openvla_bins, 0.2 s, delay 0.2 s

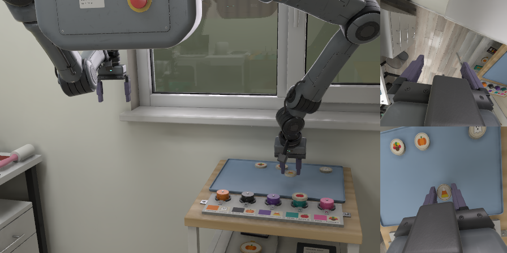R 328 139 1428, 16 76 63, 96 4 -28, 38. L -280 -104 1623, 4 96 27, 99 0 -13, 94. Base. Camera 586, -4 -96 -27

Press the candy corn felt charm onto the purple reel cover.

110 134 97 128 128 128 98 128 128 128 128 128 128 255 128 128 128
